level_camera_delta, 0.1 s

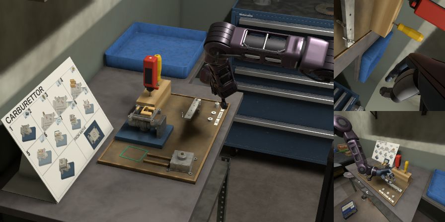R 184 948 1778, 40 27 88, -91 0 41, 5, tips 12 27 104, 13 53 105, 6 37 63, -8 34 56, -18 33 50. Base. Camera 2002, 1 53 85, 100 -1 0

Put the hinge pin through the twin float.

R513556509499487501501t500499500i500500500m500500500r500500500l500500500 B500500500
